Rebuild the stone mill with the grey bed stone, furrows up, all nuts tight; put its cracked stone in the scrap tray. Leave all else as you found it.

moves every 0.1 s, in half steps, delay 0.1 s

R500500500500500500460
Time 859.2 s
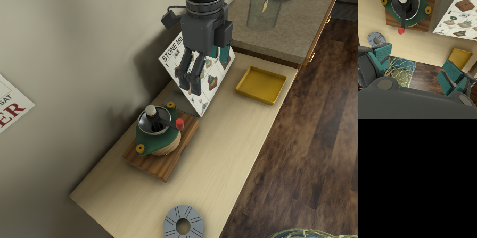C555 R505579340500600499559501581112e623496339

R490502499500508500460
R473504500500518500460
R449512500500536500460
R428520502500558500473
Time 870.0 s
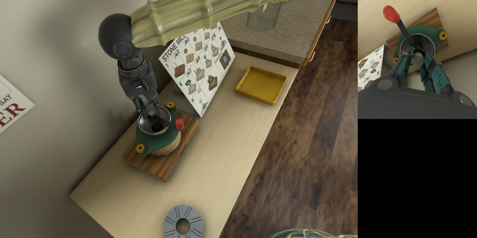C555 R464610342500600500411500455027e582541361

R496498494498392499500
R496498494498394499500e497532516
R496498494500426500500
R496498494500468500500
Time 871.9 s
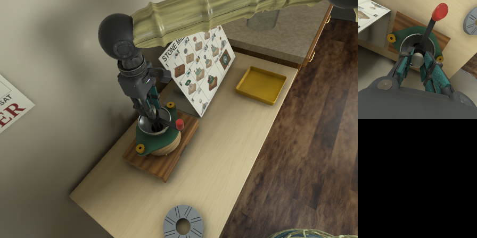C555 R464610342500600500462500407027e582547364

hold
R500500500
R500498500500518500500
R498498499499560502500
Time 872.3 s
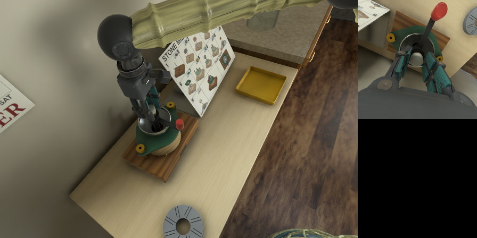C555 R464610342500600500461500408037e582547364

R497496497499592502500e501474485
R499498496500604500500
R501500498500606500500e500472481
R500498500502606501500
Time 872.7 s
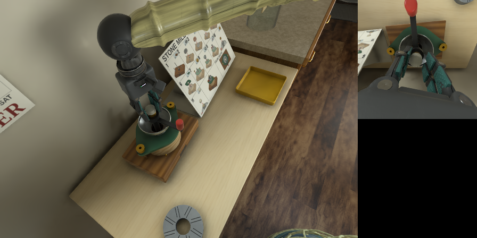C555 R463610342500600500412500453037e582540360

R502498501502606501500e500470479
R501498498499606502500
R500500500499606502500
R500500500500608500500e497466470
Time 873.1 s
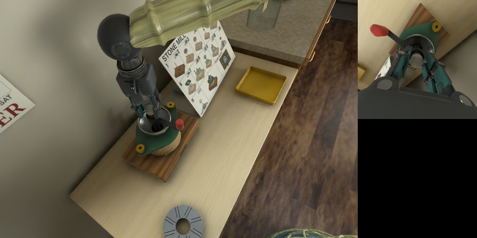C555 R464610342499600500405500532037e582533354

R501498498500610500500
R500500500502610501500e494466467
R499498502502610501500
R500500500500610500500
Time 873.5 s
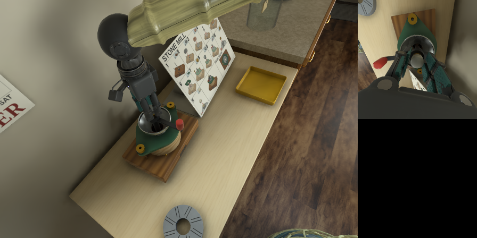C555 R464610342500600500460500592037e581525347

R500498500500610500500e493466458
R501498498502612501500
R500500500502614501500e491468451
R501498498500616500500
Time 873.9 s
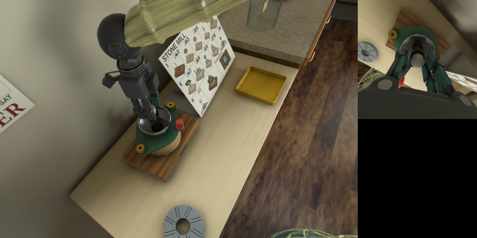C555 R463610342500600500542500591037e579518336

R500500500499616502500
R500498500502616501500e486470441
R503498499502616501500
R500500500502616501500
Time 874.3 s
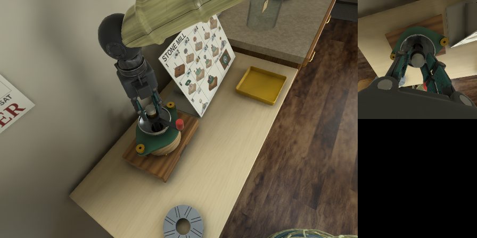C555 R464610342500600500597500525037e575511323

R500500500500618500500e479480434
R500500500500618500500
R501500503502616501500
R500498500502596501485e481492441
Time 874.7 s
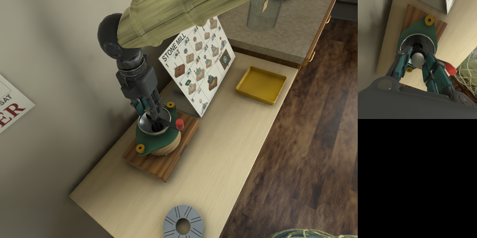C555 R463610342500600500580500440037e570508308

R501498498502552501500
hold
hold
R502500501500480500500
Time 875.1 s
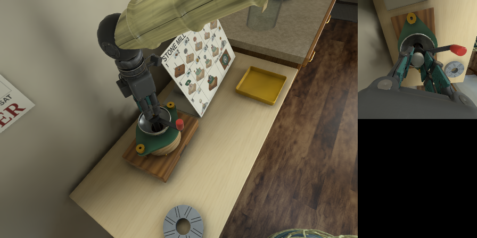C555 R463610342500600500555500416028e569507304

R502500501500436500493
R502500501500398500504e523508564
R501500503498384499500
R501500503498382499500
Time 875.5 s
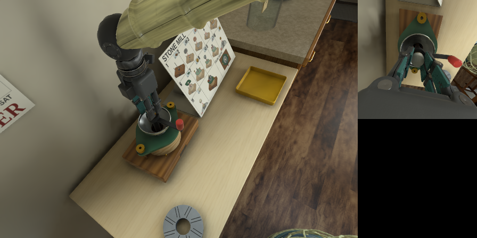C555 R464610341500600501590500457028e573509315

R499502502498382499500e522524574
R499502502500382500500
R499502502498382499500e519530571
R497502501498382499500
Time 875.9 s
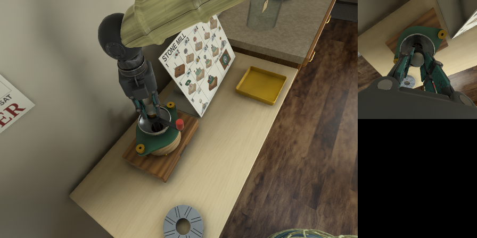C555 R464610342500600500590500543027e577514330

R497502501498382499500e515538564
R497502501500384500500
R498502499500386500500e512538554
R498502499498388499500
